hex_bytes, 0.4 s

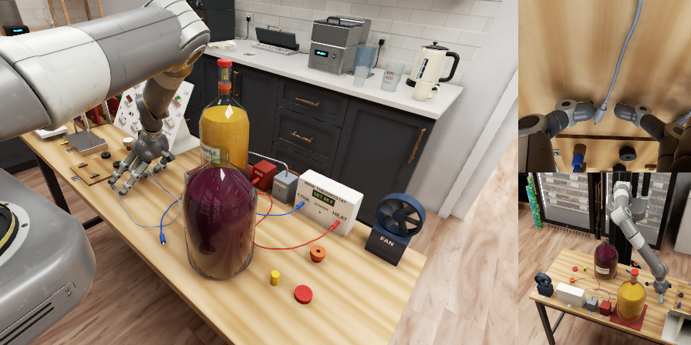R -350 603 849, -20 97 12, -61 -3 -79, 24, tips 0 -25 158, 30 124 157, 0 23 160, -30 125 157. Base. Camera 610, 3 56 83, 100 -6 0

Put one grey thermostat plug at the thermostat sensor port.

80B7FC80E800800800E6B8008417FD8008008008007C3802800800800800800800
